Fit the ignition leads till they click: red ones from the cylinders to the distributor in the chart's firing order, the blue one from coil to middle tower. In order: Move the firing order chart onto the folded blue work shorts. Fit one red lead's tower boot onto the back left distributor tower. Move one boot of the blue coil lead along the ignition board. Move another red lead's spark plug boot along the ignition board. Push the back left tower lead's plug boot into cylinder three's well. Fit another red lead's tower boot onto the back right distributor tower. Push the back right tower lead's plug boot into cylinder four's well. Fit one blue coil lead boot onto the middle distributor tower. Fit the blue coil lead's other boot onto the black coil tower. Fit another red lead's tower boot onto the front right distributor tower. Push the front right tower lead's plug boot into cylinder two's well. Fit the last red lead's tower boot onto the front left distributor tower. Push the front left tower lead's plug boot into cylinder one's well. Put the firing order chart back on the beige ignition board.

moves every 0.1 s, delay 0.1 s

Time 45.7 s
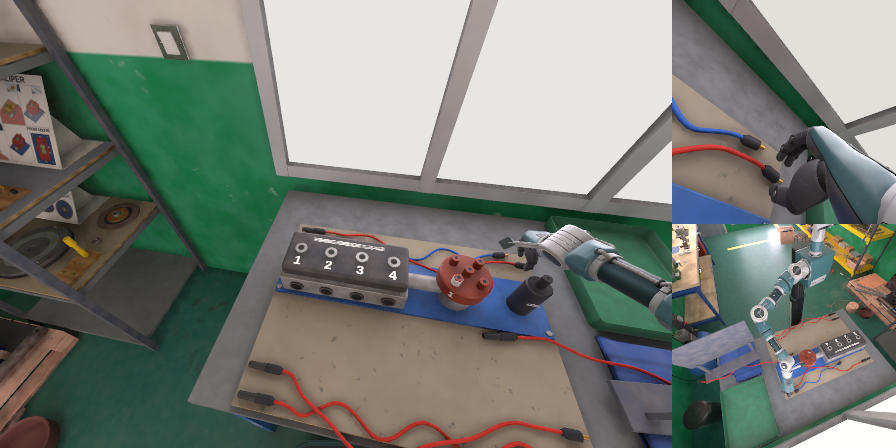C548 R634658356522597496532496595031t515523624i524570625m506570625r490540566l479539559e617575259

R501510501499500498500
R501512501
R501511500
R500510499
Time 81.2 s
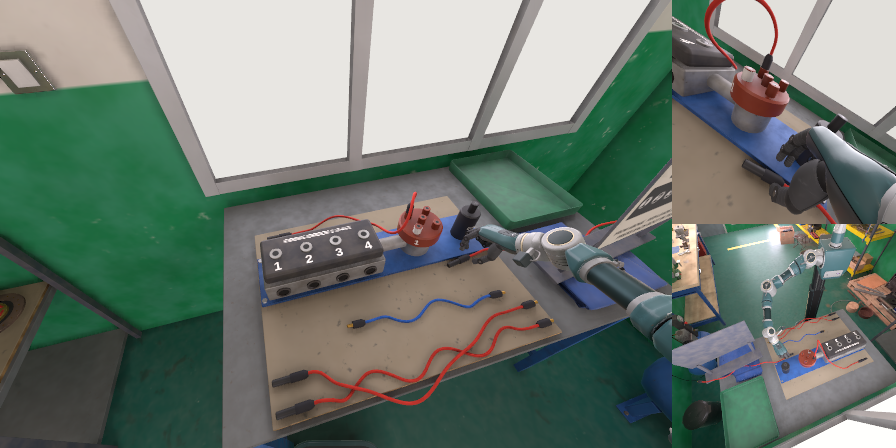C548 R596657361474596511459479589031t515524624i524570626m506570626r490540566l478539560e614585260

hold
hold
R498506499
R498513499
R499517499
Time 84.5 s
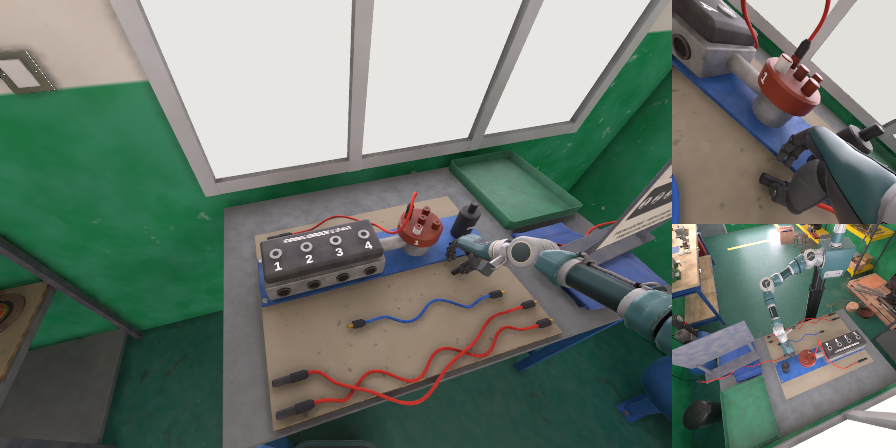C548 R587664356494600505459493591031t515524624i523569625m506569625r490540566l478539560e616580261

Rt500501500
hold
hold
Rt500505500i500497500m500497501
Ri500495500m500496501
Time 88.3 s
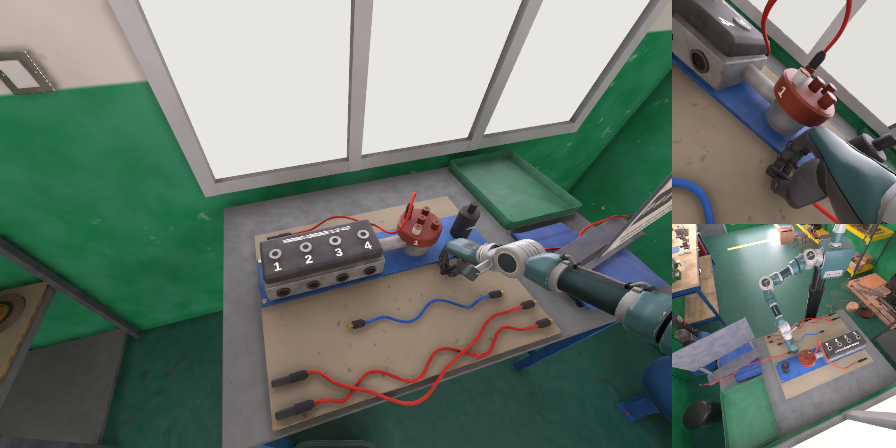C548 R578663352495600503461495592009t516531625i523555625m506554624r490543556l478542551e616577260

R481499492
R481498492499500500500
R482499492
R484499494
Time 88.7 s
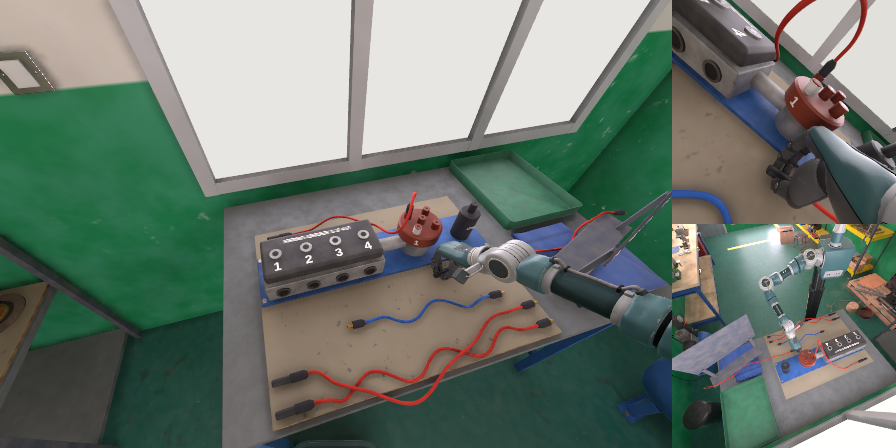C548 R572663349496600502461497592009t516531625i523555625m506555625r490543556l478542551e616578260

R489499496500500500500
hold
hold
hold
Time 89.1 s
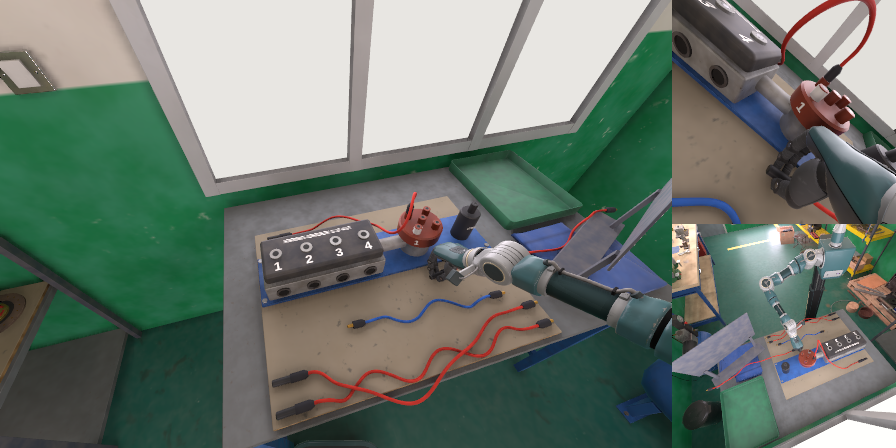C548 R570663348496600502462497592009t516531625i523555625m506555625r490543556l478542551e616578260

hold
hold
hold
Rt501529489
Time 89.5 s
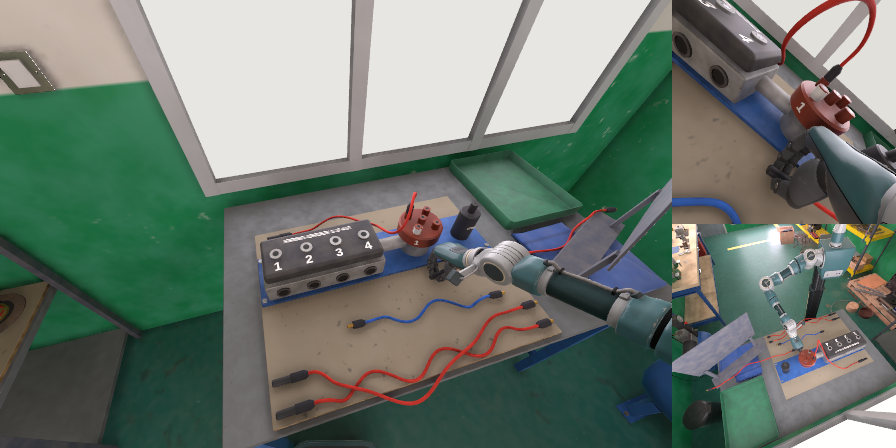C548 R570663348496600502462497592009t516531625i523555625m506555625r490543556l478542551e616578260

hold
hold
hold
hold
R487499497
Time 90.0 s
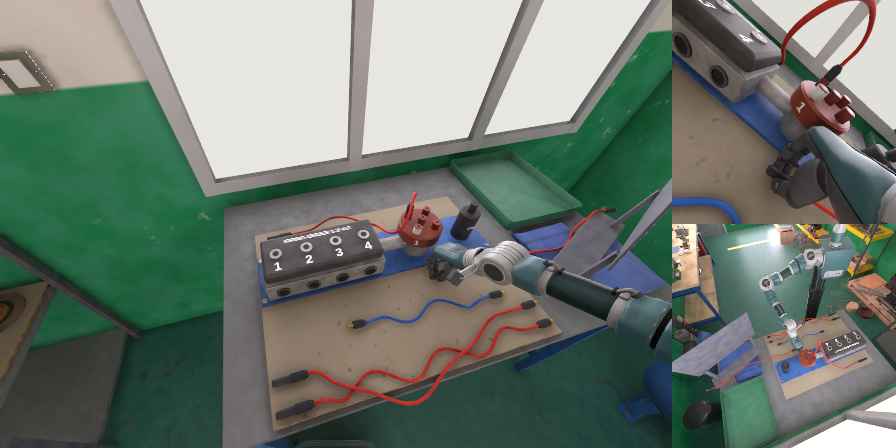C548 R570663348496600502462497592009t515531625i523555625m506555625r490543556l478542551e616578260

R479499495
R474500494
R480500495
R488499496
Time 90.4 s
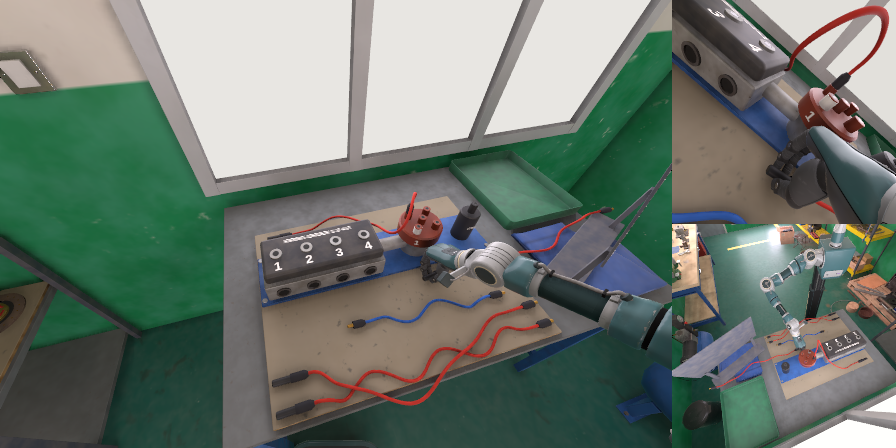C548 R564663347496600502461497592009t515531625i523555625m506555625r490543556l478542551e616580261

R495499498
hold
hold
hold
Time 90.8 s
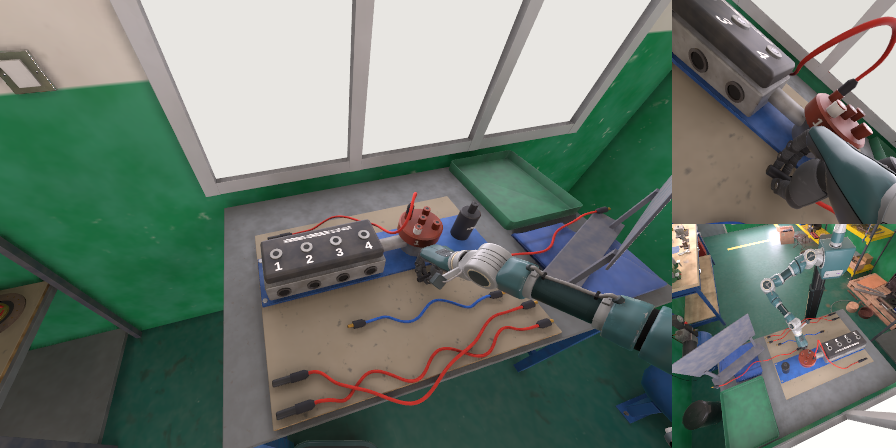C548 R561663347496600502461497592009t515531625i523555625m506555625r490543556l478542551e615581261

hold
hold
hold
R492496491
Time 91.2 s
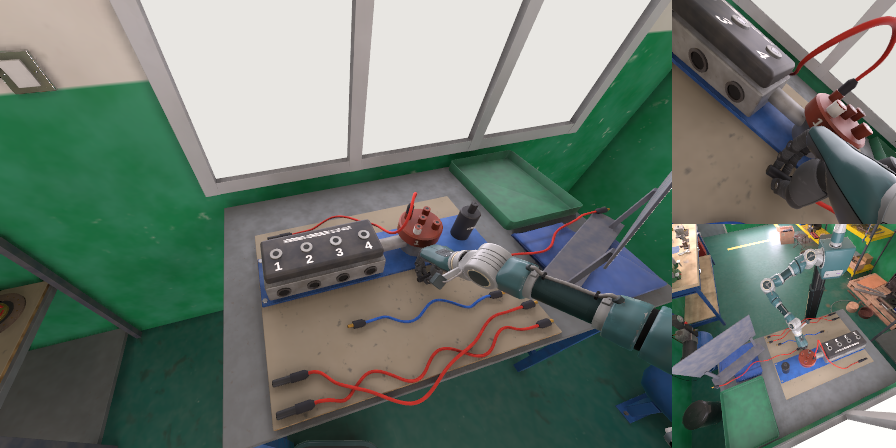C548 R561663347496600502461497592009t515531625i523555625m506555625r490543556l478542551e615581261

R485493482
R478491472500501500500
R473489468500502500500
R470489466
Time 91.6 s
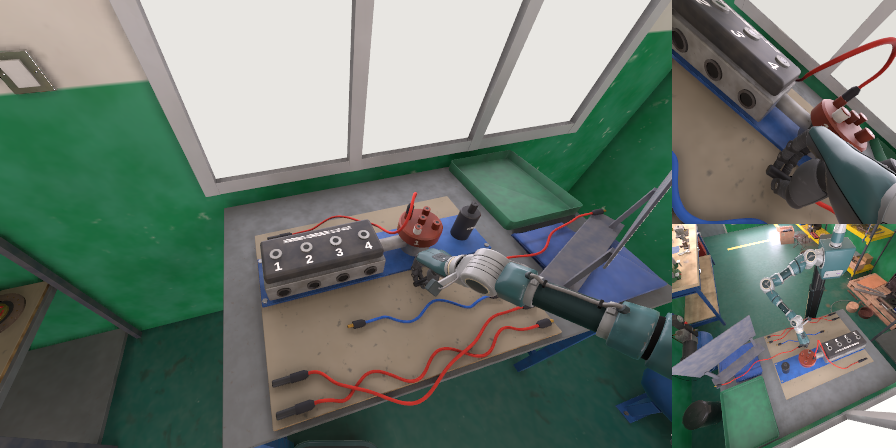C548 R556661340495600502462497592009t515531625i523555625m506555625r490543556l478542551e616581258

R469489467499501500500
R467491469499502500500e499504499
R463492471e496509504
R459494474500501500500e491516509
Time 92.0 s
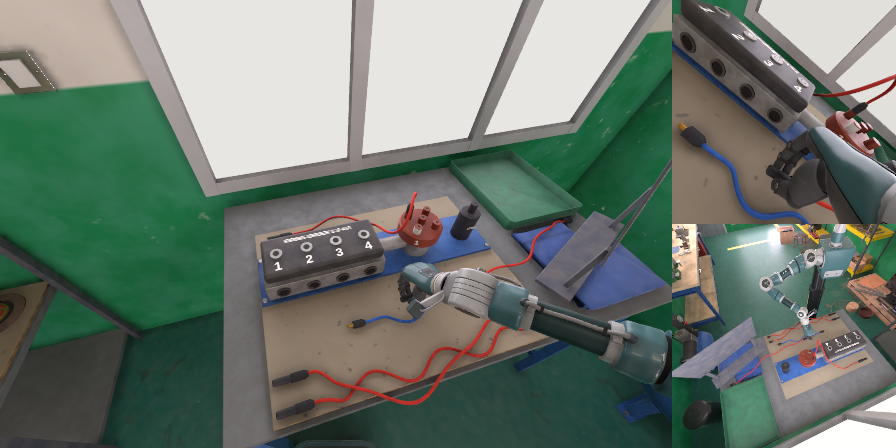C548 R543656327496600501464497593009t515531625i523555625m506555625r490543556l478542551e617582256

R455496477500502500500
R453498481
R451499484500501500500
R451499485500501499500
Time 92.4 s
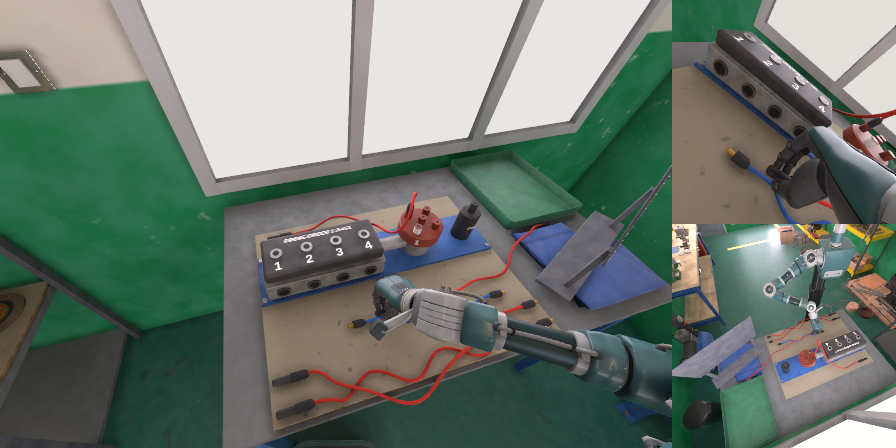C548 R525654318495600501467497594009t515531625i523554625m506555625r490543556l478542551e611592261

R451500485500502499500e466533522
R451500486500502500500e463531521
R451501487500502500500e459530519
R451502489e456529518
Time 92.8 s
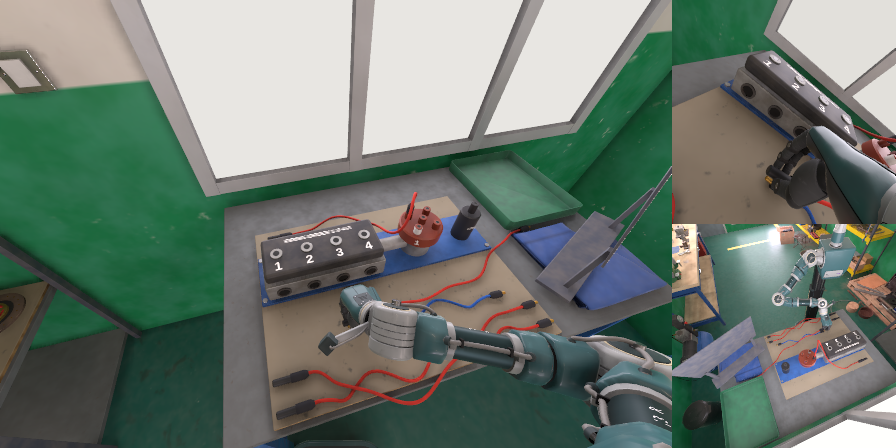C548 R505654312496600501469497595009t515531625i523554625m506555625r490543556l478542551e597606270

R451503491500502500500i498488495m499486492e454526516
R453504493e454523514
R454505495500502500500e454519511
R455506498e454516510
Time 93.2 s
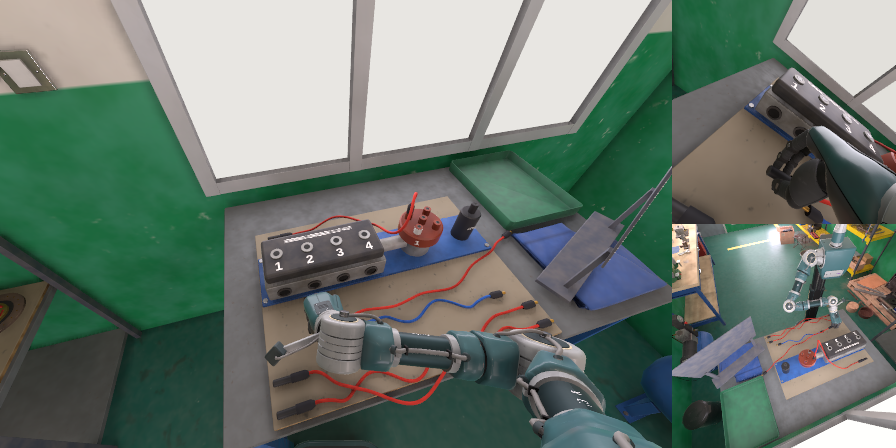C548 R485656309496600501471498596009t514531625i524554625m504555625r490543556l478542551e578618277

R454507499501501500500e455513508
R455508500501501500500e455510506
R456508501500502500500e456508504
R462508501e462506503
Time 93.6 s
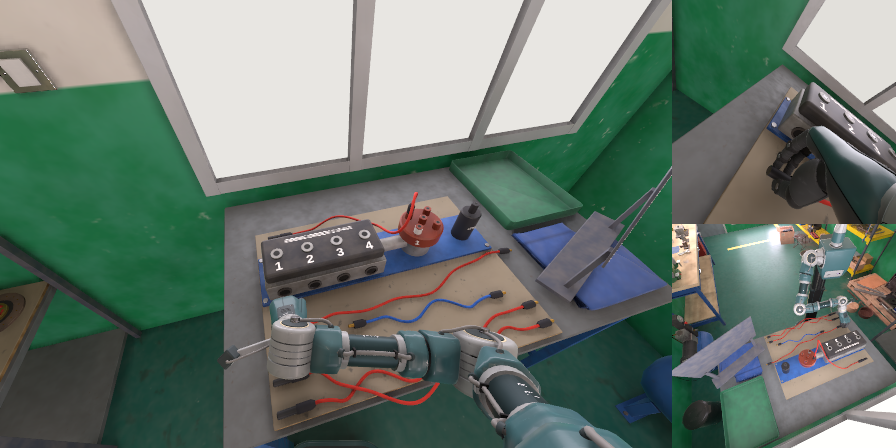C548 R467659308496600502473497596009t514531625i524554625m503555625r490543556l478542551e558624281

R469509500e471504501
R478510498
R485510495t510528490m502484491
R490506494t514528490m502483491
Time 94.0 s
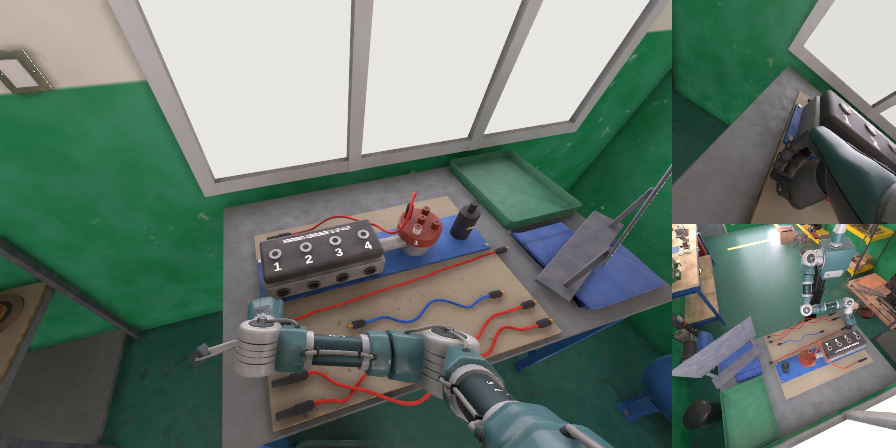C548 R455663310497600502475498597008t506532624i524553625m503556625r490543556l478542551e546625281

Rt512528490m503486494
hold
hold
hold
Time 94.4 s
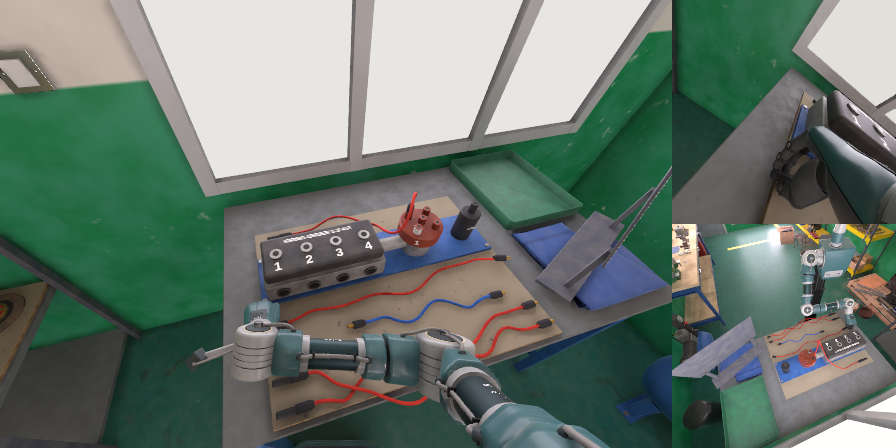C548 R453665309496600501474498596008t507532624i525553625m507556626r490543556l478542551e545626281

hold
hold
hold
hold
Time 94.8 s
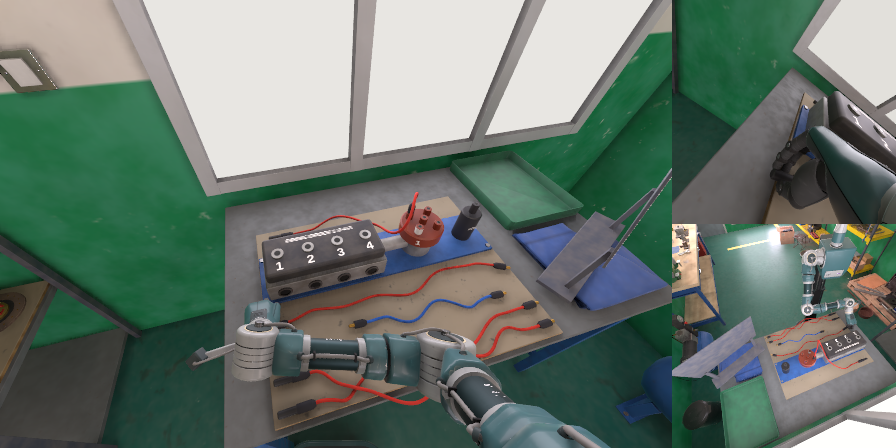C548 R454665309496600501474498596008t507532624i525553625m507556626r490543556l478542551e546626281

Rt506517495i498494498m499491496
Rt501503499i500499499m500498499
Rt500499500i500501500m500501500
Rt500499500i500501500m500501500
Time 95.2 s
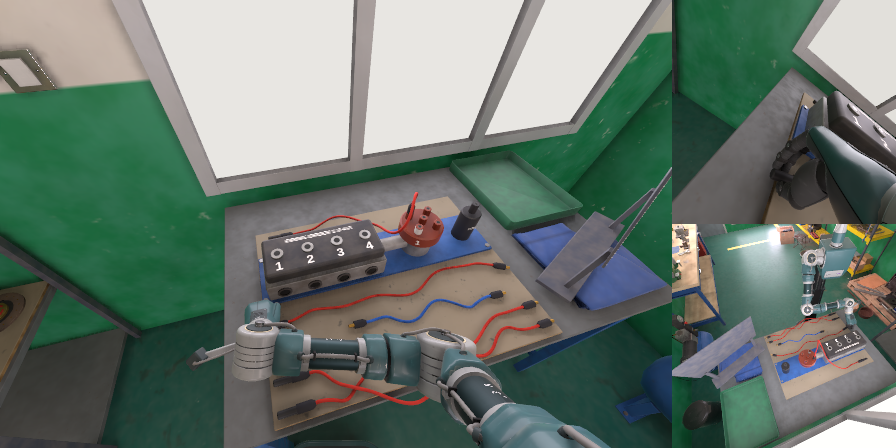C548 R454665309496600501474498596010t507530624i525554625m508557626r490543556l478542551e546626281

Rt500499500i500502500m500502500
Rt501498500i500503500m500502500
Rt503494500i500509500m499508499r500498502l500498502
Rt506491500i500513500m499511499r500499504l500499502
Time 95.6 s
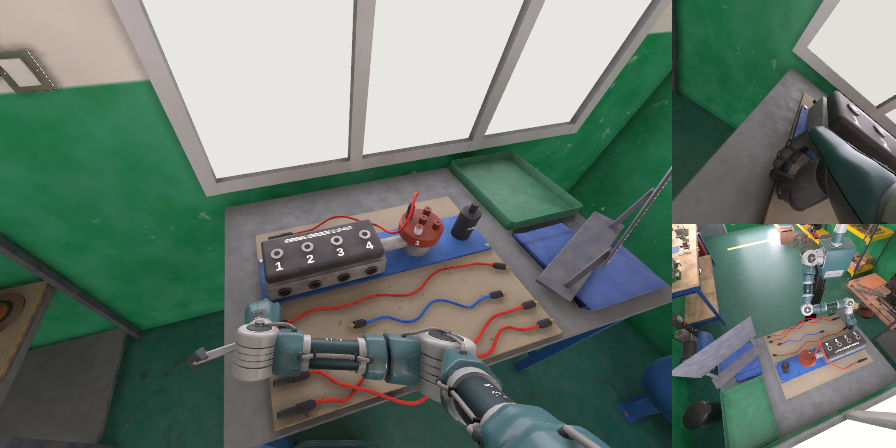C548 R454665309496600501474498597015t507528624i525557625m508560626r490543556l478542551e546626281

Rt506494500i499511500r500497505l501498505
Rr500499506l501499503
Rt503500500l501498504
Rr500501503l501498503
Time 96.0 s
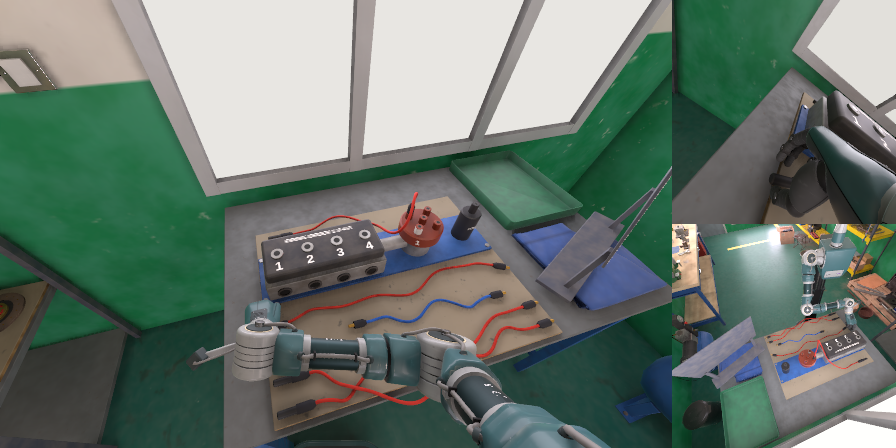C548 R454665309496600501474498597033t513521624i524569625m507570625r490540562l478540555e546626281

Rr500500502
Rr500500502l500500502
R499496499
R499489499
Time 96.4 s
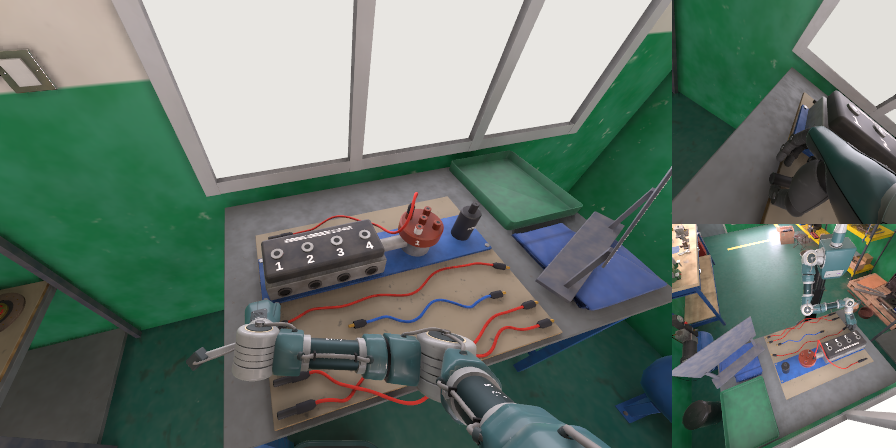C548 R454665309496600501474498597033t515521624i524569625m507570625r491540565l479538559e546626281

R499482500
R500477500
R501472500t500502500e498493509
R504466501500501500500e499491512
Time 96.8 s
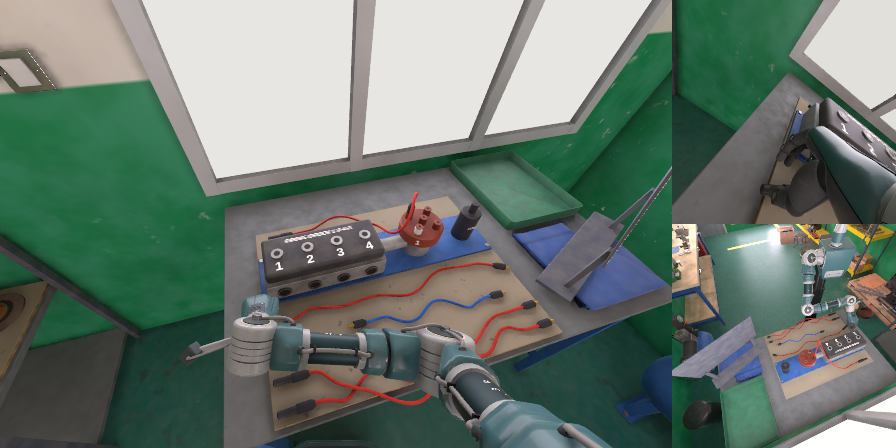C548 R454657309496600501474498596033t515522624i524569625m507570625r490541566l479539559e545625282

R506459502500501501500e500489513
R508452503e500488514
R510449506499500502500e499486516
R509449512e498484518
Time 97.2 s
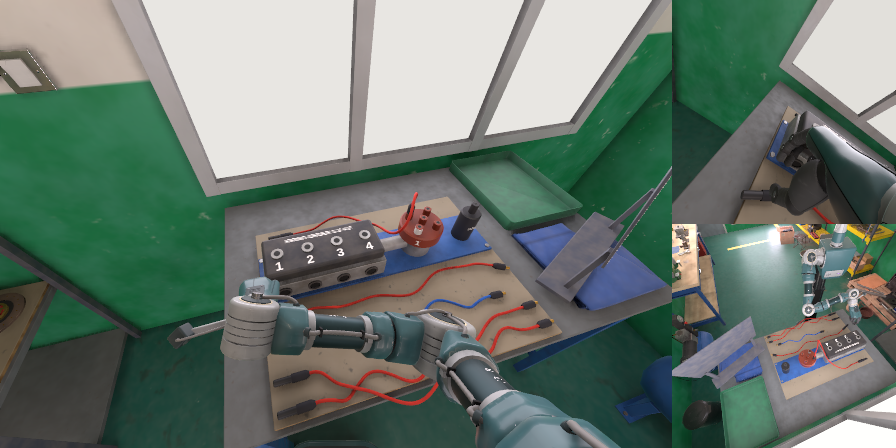C548 R457639311494600501475497597031t515523624i524569625m507570625r490541566l479539559e545621287

R508454522499501502500e498481519
R505463534e505471526
R502475543500500502500e513461532
R500485550500500502500e513465526
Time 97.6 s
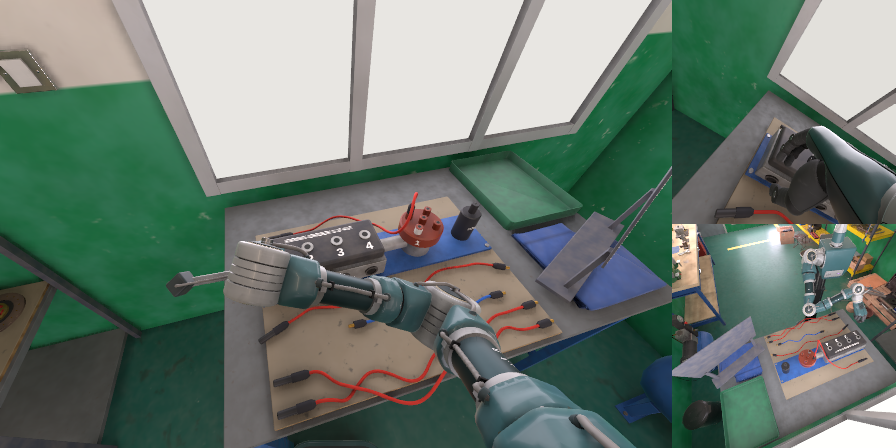C548 R460621322491600500475498597031t515523624i524569625m507570625r490541566l479539559e545612296

R499492552499500502500e506478515
R498496553499500502500e500485509
R497498553500500502500e497488507
R497498554501501502500e494488507
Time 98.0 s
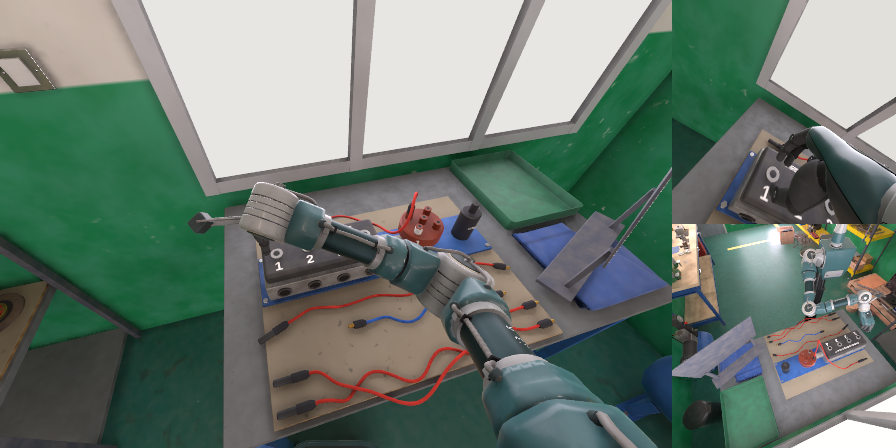C548 R460618344489599498475499597031t515523624i524569625m507570625r490541566l479539559e548601304

R497500553500501502500e490487508
R497504553500500502500
R497509550500500502500
R498517544501501502500
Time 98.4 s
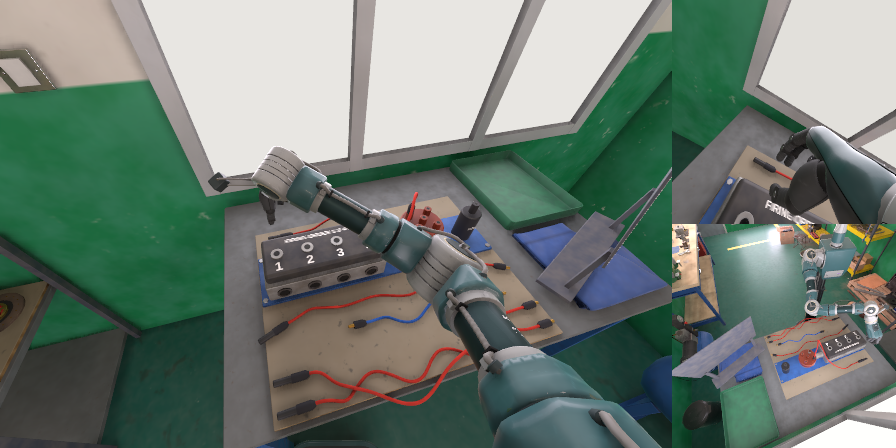C548 R459618367486599497476499597031t515523624i524569625m507570625r490541566l479539559e544595307

R499523535501501502500
R500528527501500502500
R500531520
R500535514500500501500
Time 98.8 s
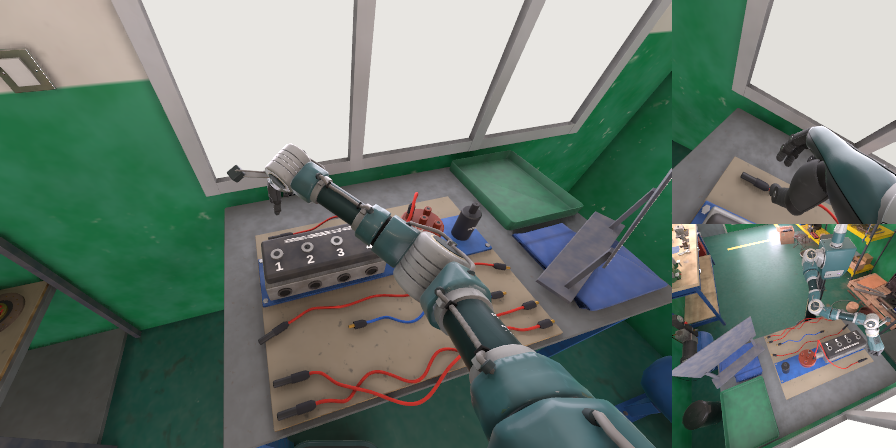C548 R459628381483599497476499597031t515523624i524569625m507570625r490541566l479539559e539594308

R500536509500501501500
R501537506500501501500
R501536505501500501500
R501537505501500501500e493503498
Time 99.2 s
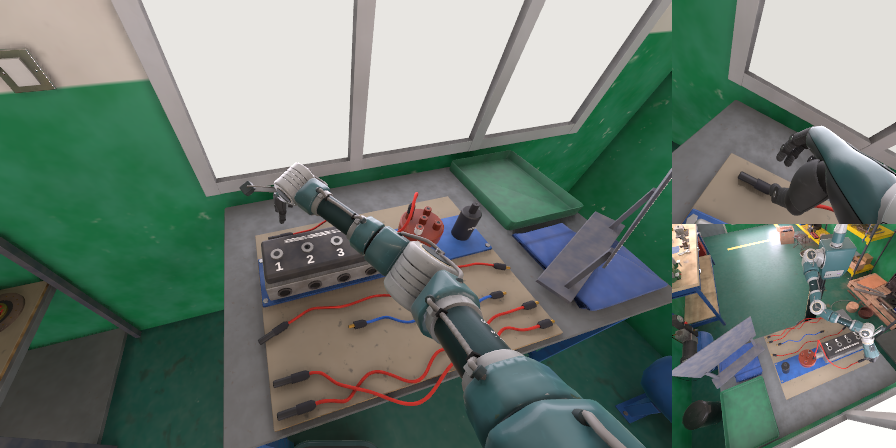C548 R459642385482598497477499597031t515523624i524569625m507570625r490541566l479539559e535597305

R501534504500500501500e494497501
R501527504500500501500e494494502
R500519502e493495502
R500509500
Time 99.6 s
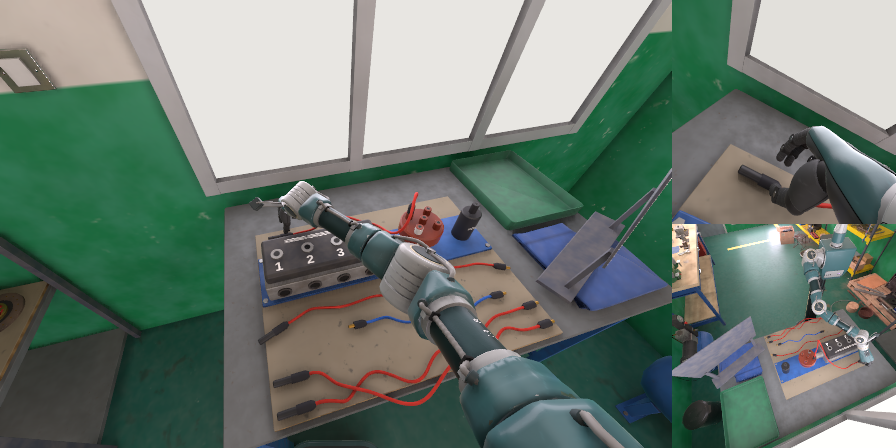C548 R460656388480598497477499597031t515523624i524569625m507570625r490541566l479539559e533598305

hold
hold
hold
R499505496500499500500e499499500
R499512494500498500500e500498501
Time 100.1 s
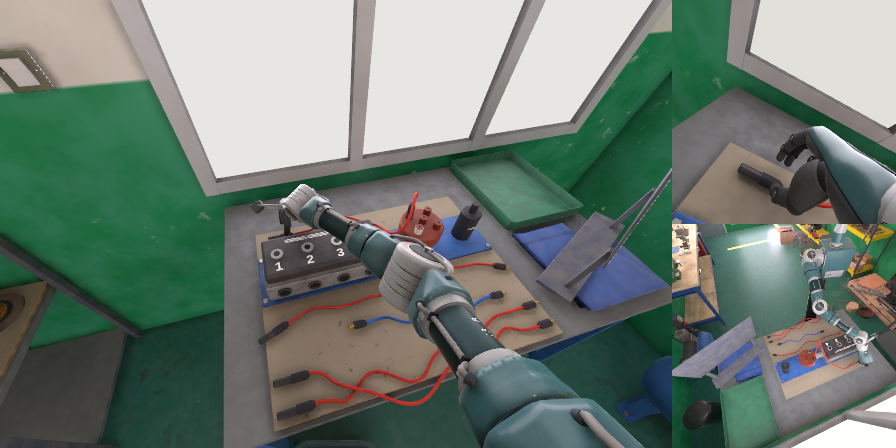C548 R460657388480598497477498597031t515523624i524569625m507570625r490541566l479539559e532597305

R500514494e498499501
R500512496e496499500
R500512497e494499500
R499510498e493499500
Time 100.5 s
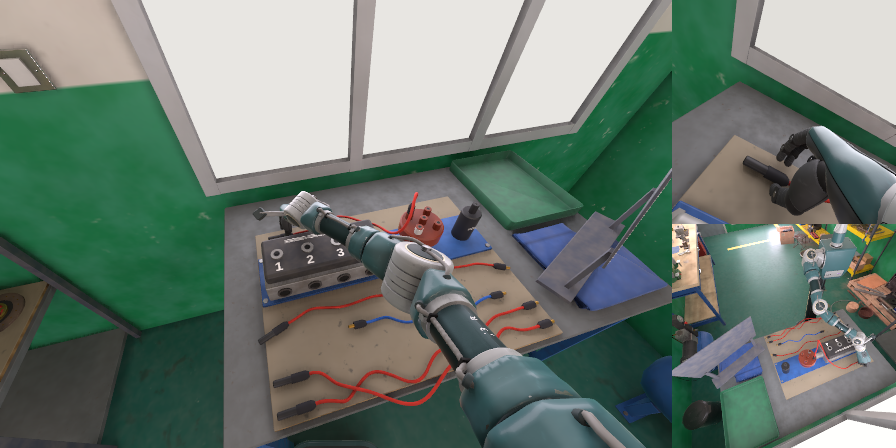C548 R460663386480598496475498597031t515523624i524569625m507570625r490541566l479539559e532597306

R499506499
hold
R500500498500500499500
hold
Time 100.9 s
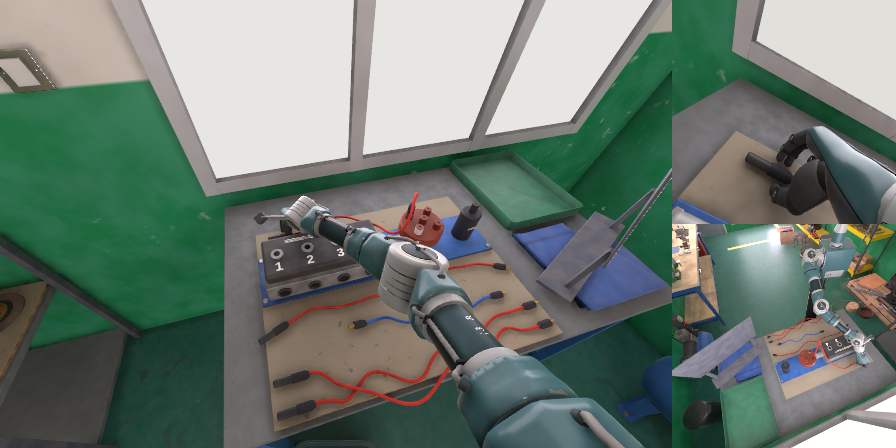C548 R460665386480598497475498597031t515523624i524569625m507570625r490541566l479539559e531597306

Rm499500501
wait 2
Rt500504500i500497500m500495500
R501501499500500500500
Ri500497501m500494500
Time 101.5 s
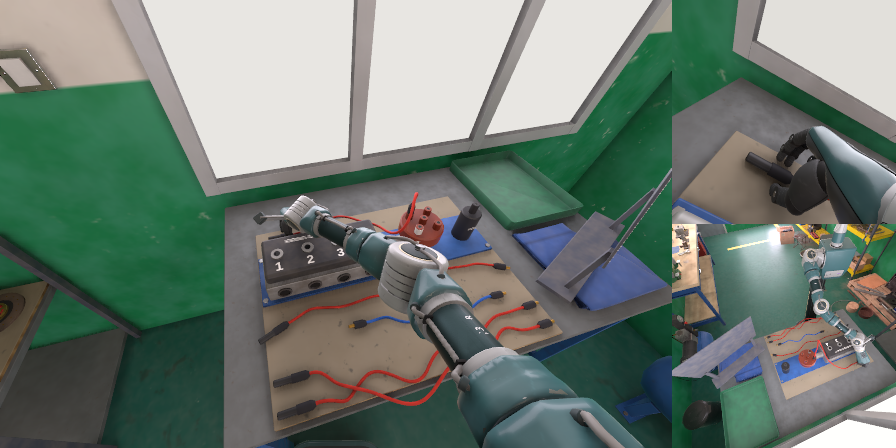C548 R460665386481598497475498597030t515524624i524569625m506570626r490541566l479539559e531596306

Rt500503500i500497500m500494499
Rt500503500i500496500m500494499
Ri500495500m500494500
Rt500503500i500496500m500495500
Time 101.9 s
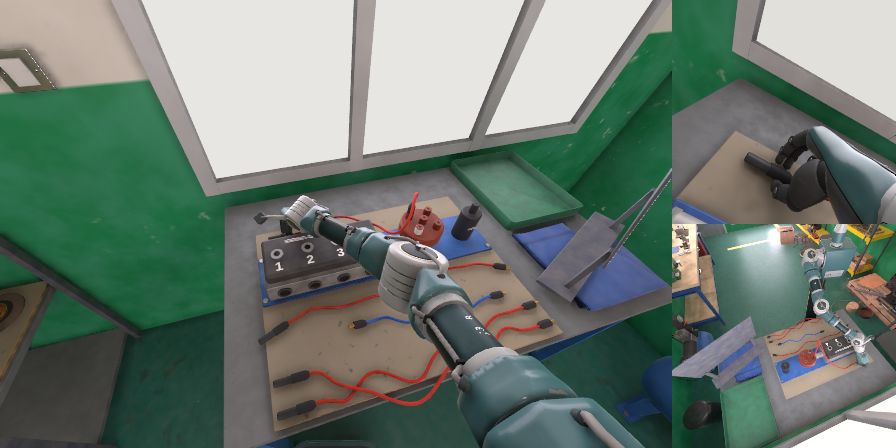C548 R460665387481598497475498597021t515529624i524564625m507564625r490541566l479539559e531596306

Rt500503500i500495500m500495500
Rt500501500i500495500m500493499
Ri499499500m499498499
Rt501511497i499496498m499494497r500500499l500501499
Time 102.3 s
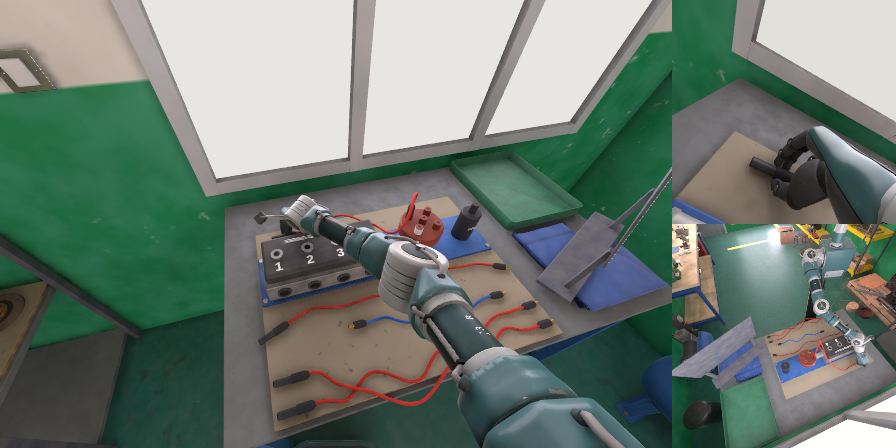C548 R460665387481598497475498597016t515530624i524560626m507562626r490541566l479539559e531596306

Rt502521493i498492496m499491495r500500497l501501498
Rt503527490i498488495m499488494l501501497
Rt503525490r500500497
Ri498487496r499500497l500500498e499496502
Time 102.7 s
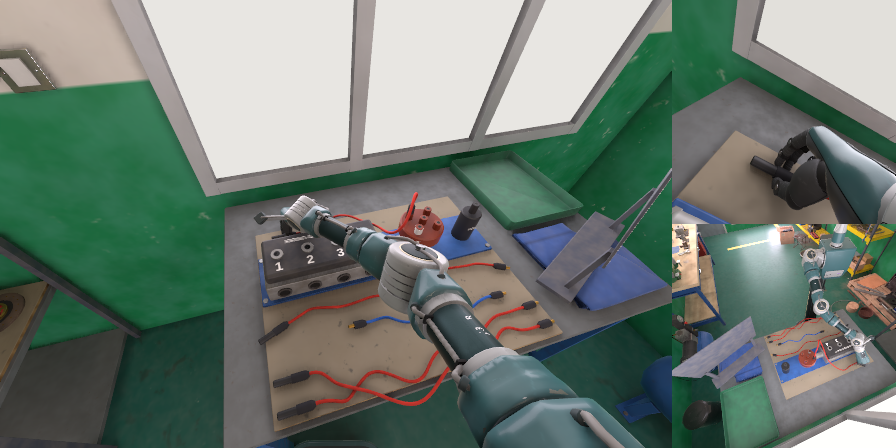C548 R460665387481598497475498597013t515532624i524560625m506560625r491541563l479540557e531596306

Rm500488495l500500498
Rt502524491i498487495r500500497l500500498
hold
Rr500501497l500501498
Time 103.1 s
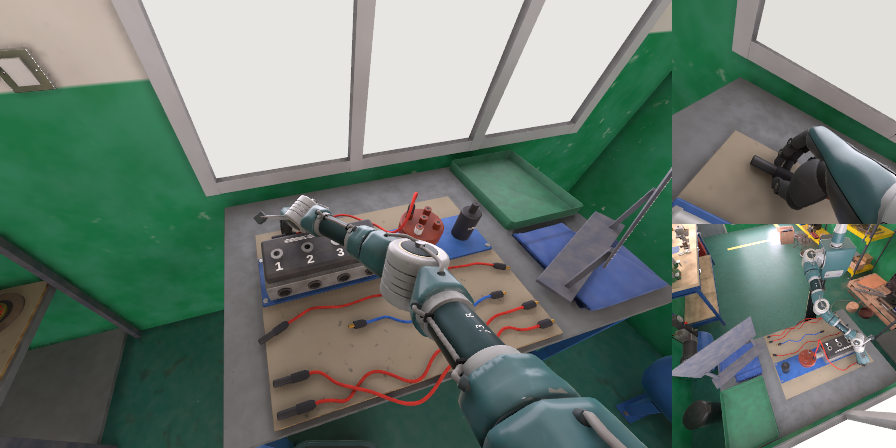C548 R460665387481598497475498597013t515532624i524560625m507561625r490540560l479540554e531595306

hold
R500500498
R500499498r500501498l500501498
R499497498
